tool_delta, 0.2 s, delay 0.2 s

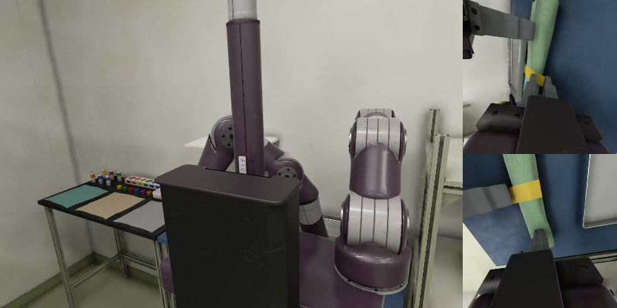R 405 612 887, 0 100 1, 51 -1 86, 0. L 309 627 886, 43 54 72, -27 84 -47, 17. Base. Camera 1480, -2 27 96, 100 6 0

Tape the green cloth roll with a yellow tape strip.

R500500502500500500500 L499497491498500500500 B500500500
